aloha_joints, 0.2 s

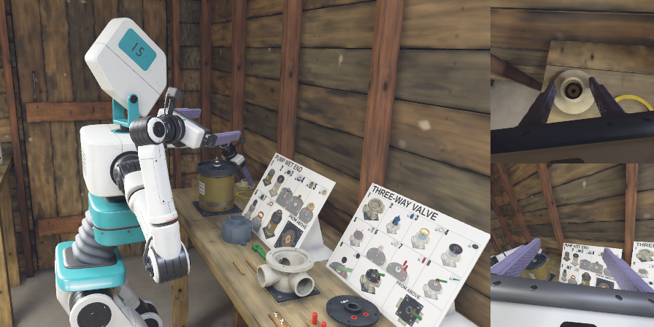R joints 7 63 88 130 -55 92 33, 250 -336 462, 82 56 -7, 51 -79 -33, 128. L joints 76 46 -75 57 -115 58 26, 711 450 33, 54 11 -83, 21 -98 0, 68. Torso joints 284. Base. Camera -159 -1420 656, 40 88 -25, 91 -41 2
[1.325, 0.808, -1.302, 0.997, -2.000, 1.015, 0.450, 0.53, 0.126, 1.094, 1.537, 2.261, -0.966, 1.599, 0.570, 1.00, 0.284, 0.000, 0.000, 0.000]

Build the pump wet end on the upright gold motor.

[1.325, 0.808, -1.301, 0.997, -2.000, 1.015, 0.450, 0.22, 0.126, 1.094, 1.537, 2.261, -0.966, 1.599, 0.570, 1.00, 0.284, 0.000, 0.000, 0.000]
